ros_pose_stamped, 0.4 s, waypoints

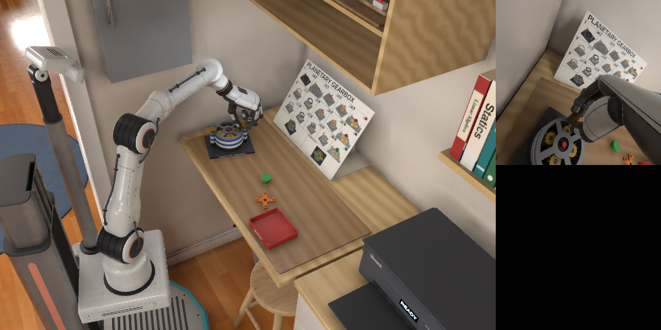R 562 444 108, 0 0 -100, 100 0 0, 17, tips 22 45 175, 33 83 178, 9 82 178, -14 57 88, -30 57 80. Base. Camera 215 -1037 1245, 18 73 -67, 97 -23 1
pose: {position: {x: 0.5616, y: 0.4435, z: 0.1080}, orientation: {x: 0.708, y: 0.706, z: 0.000, w: 0.002}}
gripper: {position: 0.0166}
thumb: {thumb_x: 0.0216, thumb_y: 0.0448, thumb_z: 0.1753}
index: {index_x: 0.0331, index_y: 0.0831, index_z: 0.1775}
middle: {middle_x: 0.0086, middle_y: 0.0823, middle_z: 0.1777}
ring: {ring_x: -0.0138, ring_y: 0.0572, ring_z: 0.0884}
little: {little_x: -0.0298, little_y: 0.0566, little_z: 0.0796}
base: {forward: 0.0000, left: 0.0000, turn_left: 0.000}

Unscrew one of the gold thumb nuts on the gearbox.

pose: {position: {x: 0.5606, y: 0.4435, z: 0.1083}, orientation: {x: 0.580, y: 0.815, z: 0.002, w: 0.001}}
gripper: {position: 0.0016}
thumb: {thumb_x: 0.0227, thumb_y: 0.0586, thumb_z: 0.1713}
index: {index_x: 0.0316, index_y: 0.0750, index_z: 0.1748}
middle: {middle_x: 0.0087, middle_y: 0.0714, middle_z: 0.1737}
ring: {ring_x: -0.0137, ring_y: 0.0582, ring_z: 0.0831}
little: {little_x: -0.0296, little_y: 0.0578, little_z: 0.0753}
base: {forward: -0.0007, left: -0.0002, turn_left: 0.000}
